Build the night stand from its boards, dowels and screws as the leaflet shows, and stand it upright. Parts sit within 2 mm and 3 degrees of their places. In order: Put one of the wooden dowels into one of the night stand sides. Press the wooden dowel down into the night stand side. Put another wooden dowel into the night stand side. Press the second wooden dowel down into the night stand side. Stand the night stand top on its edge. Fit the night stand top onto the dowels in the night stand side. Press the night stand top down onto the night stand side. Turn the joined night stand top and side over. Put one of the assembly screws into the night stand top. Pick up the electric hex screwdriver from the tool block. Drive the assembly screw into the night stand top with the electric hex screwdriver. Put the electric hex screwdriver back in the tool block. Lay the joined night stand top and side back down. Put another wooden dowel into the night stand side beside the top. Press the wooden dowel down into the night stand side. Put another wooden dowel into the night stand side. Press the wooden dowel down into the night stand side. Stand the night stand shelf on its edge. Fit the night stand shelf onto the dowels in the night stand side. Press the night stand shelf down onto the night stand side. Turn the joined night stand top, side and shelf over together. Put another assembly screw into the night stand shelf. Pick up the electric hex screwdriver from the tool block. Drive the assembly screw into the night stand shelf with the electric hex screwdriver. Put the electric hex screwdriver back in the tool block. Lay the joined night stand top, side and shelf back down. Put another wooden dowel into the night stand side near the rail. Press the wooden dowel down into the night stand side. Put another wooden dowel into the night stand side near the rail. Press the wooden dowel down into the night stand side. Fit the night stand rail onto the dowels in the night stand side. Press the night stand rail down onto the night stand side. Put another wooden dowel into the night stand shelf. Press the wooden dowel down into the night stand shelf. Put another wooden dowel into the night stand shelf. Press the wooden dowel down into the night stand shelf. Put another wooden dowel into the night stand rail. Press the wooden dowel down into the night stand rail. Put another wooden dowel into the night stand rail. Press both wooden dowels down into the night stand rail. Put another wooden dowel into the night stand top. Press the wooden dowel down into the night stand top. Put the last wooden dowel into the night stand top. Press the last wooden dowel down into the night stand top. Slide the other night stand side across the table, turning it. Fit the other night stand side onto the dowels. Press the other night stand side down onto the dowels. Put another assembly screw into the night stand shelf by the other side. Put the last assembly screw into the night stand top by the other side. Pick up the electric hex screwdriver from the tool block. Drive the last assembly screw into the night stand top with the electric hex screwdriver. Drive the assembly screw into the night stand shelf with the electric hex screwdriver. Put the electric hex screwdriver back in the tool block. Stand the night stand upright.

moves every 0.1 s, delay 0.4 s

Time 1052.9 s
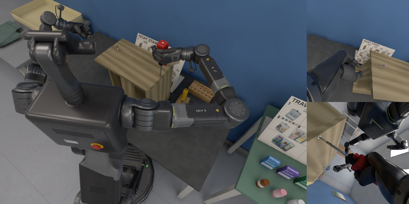C556 R499645421430508571429504430000t515538620i520554623m504543618r489546619l472572609e571646332 L402665477572559463473475407005t515467625i516438626m507456574r491460566l478461559e342674409

Ri498482493m500498499l501498500
hold
hold
Ri497482493r500498499
hold
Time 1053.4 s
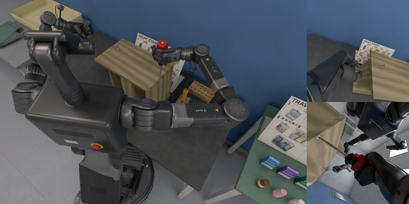C556 R499645421429507570430503429000t515538620i521554623m505544619r488547619l472571609e571647332 L402665477572559463473475407005t515467625i516438626m507456574r491460566l478461559e342674409

Ri498477489
Ri502475488
Ri501476489
R501503498i499481492l500499500
R502500498i499482493
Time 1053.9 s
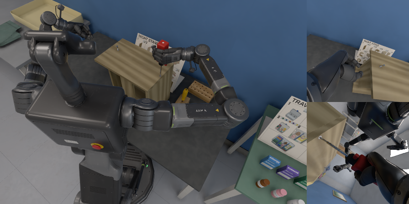C556 R500645421430508571429504429000t514538620i517556623m505544619r488547619l472570609e571647332 L403665477572559463473475407005t515467625i516438626m507456574r491460566l478461559e342674409

R502498499499503500500
R502496499499501499500i498480491l500499500
R502495498499500499500i499477490
R501493498
R501490497i499481493l500499500
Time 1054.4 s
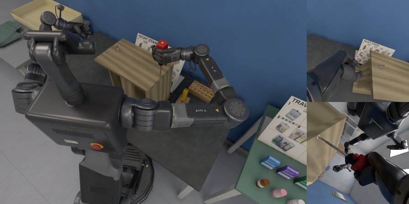C556 R499645421430507571429504430000t516538620i521554623m505544619r488547619l472569609e571647332 L402665477572559463473475407005t515467625i516438626m507456574r491460566l478461559e342674409

R500487497t504533482i499479491
R500486498i498477490
R499483500i498476489
R492480506499502499500
R479481518499504499500i498479491l501499500
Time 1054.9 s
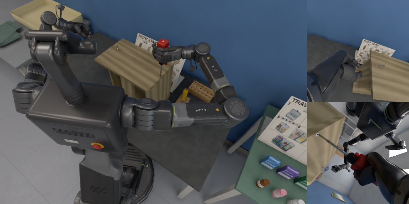C556 R500643421429507570430503429000t517539620i521555624m505543619r488547619l473569609e571647333 L403665477572559463473475407005t515467625i516438626m507456574r491460566l478461559e342674409

R466483529500505500500t503533482i498481492
R458487536500506500500t503533483i498480492
R455489538500506500500i499477490e487504548
R454491539500507500500e484500548
R455491538500507500500e481496548
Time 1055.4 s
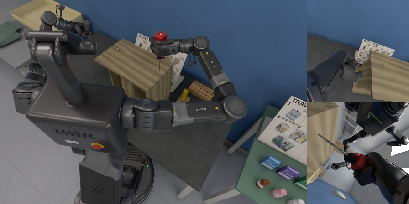C556 R495635425432509573427503431000t517539620i521555623m505543619r488547619l473568609e571647337 L403665477572559463473475407005t515467625i516438626m507456574r491460566l478461559e343674409

R455491538500507500500t503533483i499478491e479494546
R456491539500507500500e476491546
R456491539500507500500e474489543
R456492538500507500500e472487541
R457493536500506500500e471484538
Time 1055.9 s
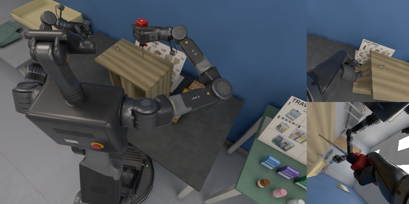C556 R475631445439508579421503439000t517539620i520555623m505543619r488547619l473568609e564649360 L403665477572559463473475407005t515467625i516438626m507456574r491460566l478461559e342674409

R460496532500506499500
R464498528500505499500
R468500523500504500500
R471502521500504500500
R475505518
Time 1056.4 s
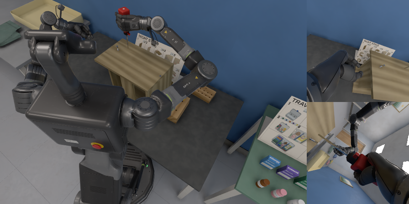C556 R454628464448508585415503447000t517539620i521556624m505543619r488547619l473568609e551644381 L403665477572559463473475407005t515467625i516438626m507456574r491460566l478461559e342674409

R482508513500503500500
R490511507
R497509502
R500505499t502533483i498477490
hold
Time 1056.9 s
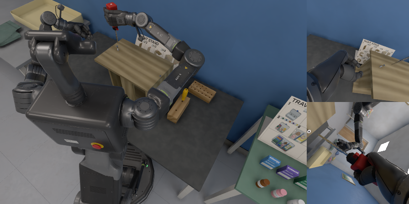C556 R440629475453508588412503452000t517539620i521556624m505543619r488547619l473568609e539639392 L402665477572559463473475407005t515467625i516438626m507456574r491460566l478461559e342674409

hold
Ri498479491
hold
Ri498478490
Ri499477490
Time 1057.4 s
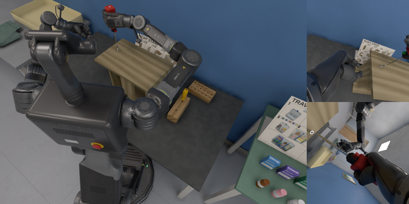C556 R438633477454508588411503454000t517539620i522555624m505543619r488547619l473568609e537640394 L402665477572559463473475407005t515467625i516438626m507456574r491460566l478461559e342674409

hold
Ri498481492
R502498498
R503498498i497482493
hold
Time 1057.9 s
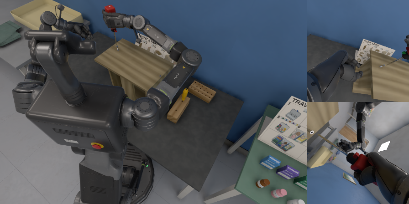C556 R438633477454508588411503454000t517539620i522554623m505543619r488547619l473568609e537640394 L402665477572559463473475407005t515467625i516438626m507456574r491460566l478461559e342674409

Ri495484494r501498499
hold
Rt500532483i495478491m500498499l499500500
Ri500472487m500497498r500499500l500500499
hold
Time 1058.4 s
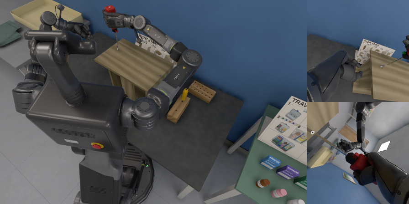C556 R439633477454508588411503454000t518539620i527555624m505543619r488547619l474569609e537640394 L402665477572559463473475407005t515467625i516438626m507456574r491460566l478461559e342674409

Rt501530484i499475489
Ri499480492r500498499
hold
hold
R501500497502500500500
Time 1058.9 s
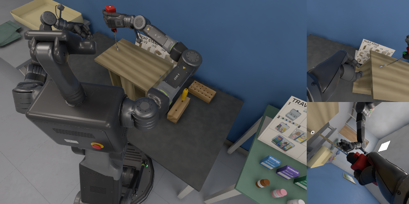C556 R439633477454508588411503454000t517540620i520555623m505542618r488547619l473569608e537640394 L402665477572559463473475407005t515467625i516438626m507456574r491460566l478461559e342674409

R501502496505500499500
R502504496
R501503497
R501502498501500500500i497479491m500497498r500499500
hold
hold
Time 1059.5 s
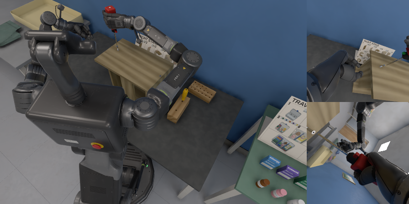C556 R439633476454505589411504454000t517540620i522556623m505542618r488547619l473569608e537642394 L402665477572559463473475407005t515467625i516438626m507456574r491460566l478461559e342674409

Rt500532483i496482493r500497499
hold
Ri495484494l499500501
Ri492486495m500499499l499500501
Ri493484494r501497499
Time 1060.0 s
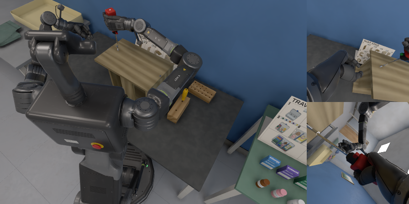C556 R439635476454503589411506454000t517539620i523555623m505542618r488548620l473569608e538644393 L402665477572559463473475407005t515467625i516438626m507456574r491460566l478461559e342674409

Ri495477490r501498499
Ri497475489l501499500
hold
Rt500531484m500498499r500497499
R500498499
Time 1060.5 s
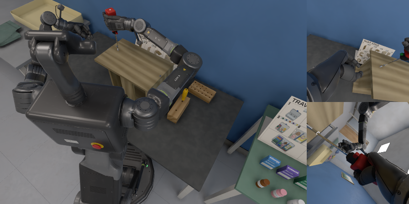C556 R439635476454503589411506454000t518540620i523556624m505541617r488548620l472571609e538643393 L402665477572559463473475407005t515467625i516438626m507456574r491460566l478461559e342674409

R498498499
R497498499m500498498r500499500
hold
R500499499r501500500
hold
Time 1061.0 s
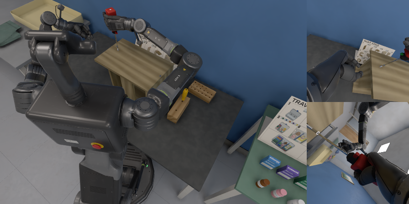C556 R439635476454503589411506454000t517540620i520556623m505541617r488547619l473570609e538643393 L402665477572559463473475407005t515467625i516438626m507456574r491460566l478461559e342674409

Rm500499500r501499499
R501499498r501496498
R501500498
hold
R501500499
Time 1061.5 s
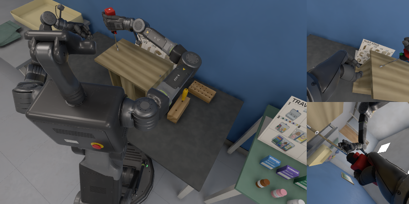C556 R438635476454503589411506454000t517540620i520556623m505541616r488548620l473570609e537643394 L402665477572559463473475407005t515467625i516438626m507456574r491460566l478461559e342674409

hold
R501500498
R501500498i499476489m500498498r500498499
hold
hold
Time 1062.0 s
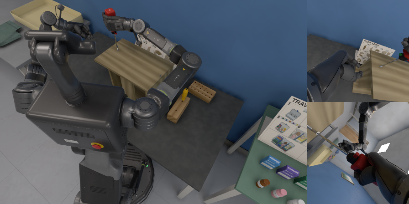C556 R438635476454503589411506454000t517540620i520555623m505541617r489546619l473570609e537644394 L402665477572559463473475407005t515467625i516438626m507456574r491460566l478461559e342674409

Ri499478491m500498499
hold
hold
R500499498i499475489r500499500
R500497498
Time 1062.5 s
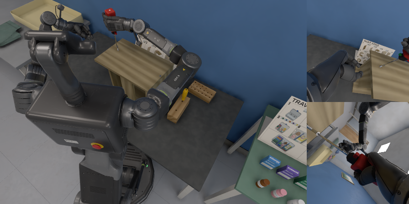C556 R438636476454503589411506454000t517540620i521555623m505541616r489546619l473570609e537644394 L402665477572559463473475407005t515467625i516438626m507456574r491460566l478461559e342674409

R501497498i499476489
R502496498i499479491r500498499
R503496498
R503496498i499477490
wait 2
R501498498i499478491
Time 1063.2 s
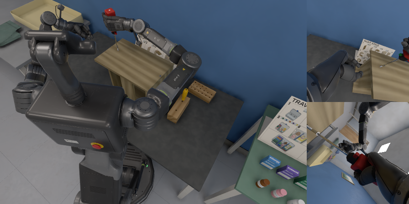C556 R438636476454503589411506454000t516540620i520555623m505541617r488547619l473570609e537644394 L402665477572559463473475407005t515467625i516438626m507456574r491460566l478461559e342674409

hold
hold
hold
hold
hold
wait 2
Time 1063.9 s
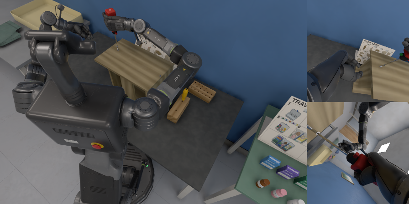C556 R438635476454503589411506454000t517539620i521556624m505541617r488547619l473570609e538644393 L402665477572559463473475407005t515467625i516438626m507456574r491460566l478461559e342674409

hold
R501499498
hold
R501500498
hold
R500500498
hold
R501500499
hold
R501499499
R500499498
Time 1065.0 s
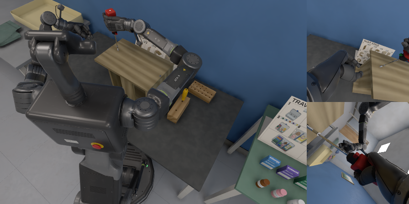C556 R438636476454503589411506454000t517539620i521556624m505541617r488547619l473570609e538644393 L402665477572559463473475407005t515467625i516438626m507456574r491460566l478461559e342674409

hold
hold
hold
R501499498
R501500499
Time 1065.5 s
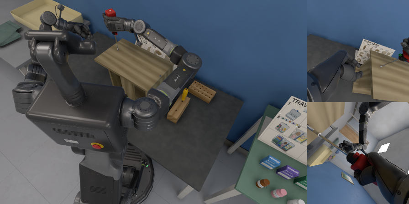C556 R438636476454503589411506454000t516539620i521556624m505541617r488547619l473570609e538644393 L402665477572559463473475407005t515467625i516438626m507456574r491460566l478461559e342674409

R501501499
R501501499
R501502499
R501503499t500532483i498477489l499500500
hold
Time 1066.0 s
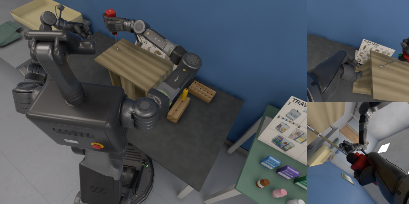C556 R438636476454503589411506454000t516539620i521556624m505541617r488547619l473570609e538644393 L402665477572559463473475407005t515467625i516438626m507456574r491460566l478461559e342674409

R500504499
R501505499i498481493l501499500
R501505499
R501506499
hold
hold
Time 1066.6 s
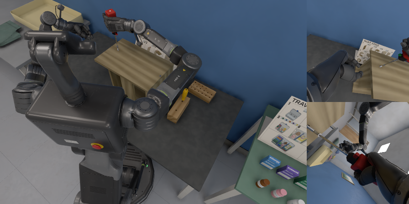C556 R438636476454503589411506454000t516540620i521553622m505541617r488547619l471570609e537645393 L402665477572559463473475407005t515467625i516438626m507456574r491460566l478461559e342674409

R502506499
hold
R502506498
hold
R502506498
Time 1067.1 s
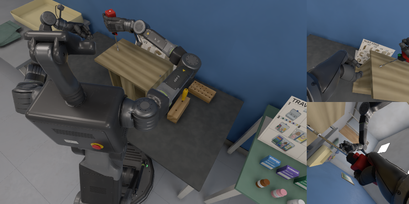C556 R438637476454503589412506454000t516539620i522556624m505541617r488547619l472570609e537645394 L402665477572559463473475407005t515467625i516438626m507456574r491460566l478461559e342674409

hold
R501506499
R501506499
hold
R502506498r501497499l502499500
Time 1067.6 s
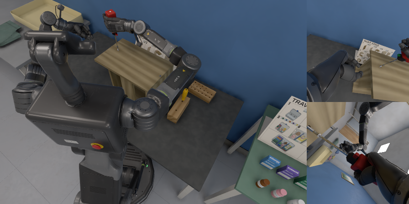C556 R438637476454503589412506453000t516539620i522556624m505541617r488547619l472570609e537646394 L402665477572559463473475407005t515467625i516438626m507456574r491460566l478461559e342674409

R502506498
R502506499
R502506499
R502507499
hold
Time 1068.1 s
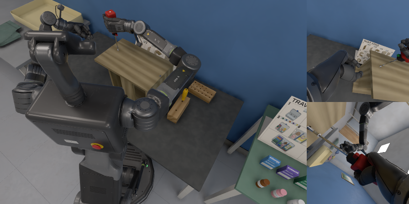C556 R438638476453503588412506453000t516539620i522556624m505541617r488547619l472570609e537646394 L402665477572559463473475407005t515467625i516438626m507456574r491460566l478461559e342674409

hold
R502507499
hold
hold
R502507499
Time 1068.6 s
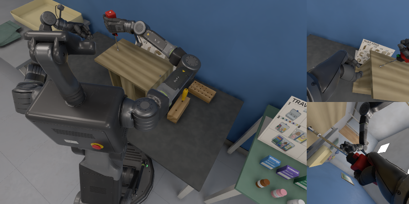C556 R438638476453503588412506453000t516539620i522556624m505541617r489547619l473569609e537647394 L402665477572559463473475407005t515467625i516438626m507456574r491460566l478461559e342674409

hold
hold
R502507499
hold
hold
